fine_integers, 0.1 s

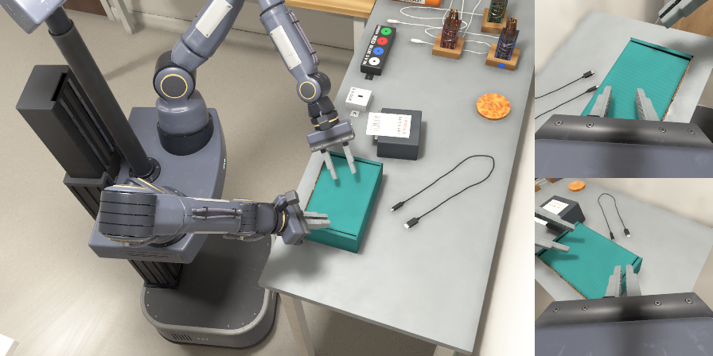R 478 -156 966, 72 32 -61, 43 -90 3, 6. L 517 -4 951, 34 -64 -68, -94 -22 -26, 39. Base. Camera 600 -796 2178, -19 52 -83, 98 13 -14
47831,-15615,96580,-26050,-6110,-12968,632,51654,-446,95119,19880,-17522,10727,3892,0,0,0

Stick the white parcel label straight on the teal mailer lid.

48479,-15164,96057,-25249,-8130,-11766,816,52237,3359,95957,20708,-18860,11379,3263,-12,4,-4
